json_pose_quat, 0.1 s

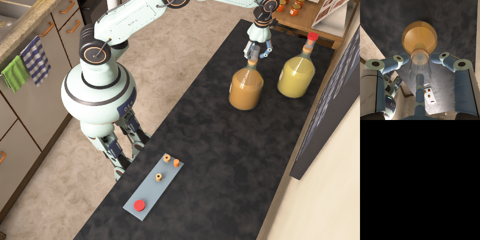R 534 361 1051, 1 0 -100, 57 -82 1, 48, tips 0 -33 146, 28 16 146, -28 16 146. Base. Camera 705 -703 1945, -27 54 -80, 90 44 0
{"arm": {"position": [0.534, 0.361, 1.051], "rotation": [0.002, 0.955, 0.297, 0.004], "gripper": 0.048, "thumb": [0.000, -0.033, 0.146], "index": [0.028, 0.016, 0.146], "middle": [-0.028, 0.016, 0.146]}, "base": [0.000, 0.000, 0.000]}

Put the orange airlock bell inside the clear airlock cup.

{"arm": {"position": [0.534, 0.361, 1.058], "gripper": 0.050, "index": [0.028, 0.016, 0.147], "middle": [-0.029, 0.016, 0.146]}}
